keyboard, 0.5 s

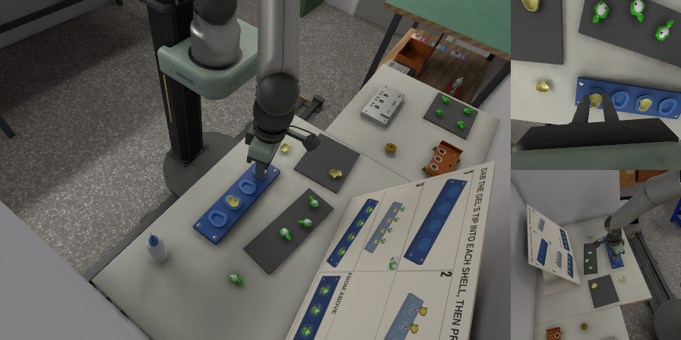R 77 595 436, 0 100 0, -38 0 -92, 23. Base. Camera 636, 8 81 58, 99 -10 0

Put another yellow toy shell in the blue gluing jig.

> a1 f10 w1 q2 x3
